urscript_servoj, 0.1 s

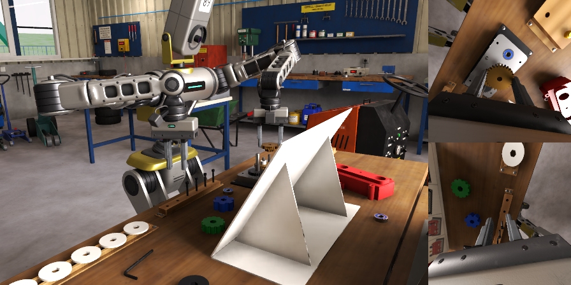R joints 110 82 -102 126 -83 95 -73, 330 -331 132, 1 0 -100, -89 -45 -1, 28. L joints 115 24 -113 110 -73 72 16, 383 63 110, 0 0 -100, 89 46 0, 55. Torso joints 381. Base. Camera 944 -956 412, -60 76 -25, 79 61 -2
servoj([1.9252, 1.4356, -1.7739, 2.1950, -1.4467, 1.6563, -1.2814]) # right
rq_move(191) # right
servoj([1.9997, 0.4252, -1.9723, 1.9171, -1.2661, 1.2529, 0.2758]) # left
rq_move(128) # left
set_torso([0.381])
set_base([0.000, 0.000, 0.0000])

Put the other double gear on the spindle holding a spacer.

servoj([1.9894, 0.4239, -1.9797, 1.9234, -1.2805, 1.2421, 0.2847]) # left
rq_move(152) # left
set_base([0.000, 0.000, 0.0002])
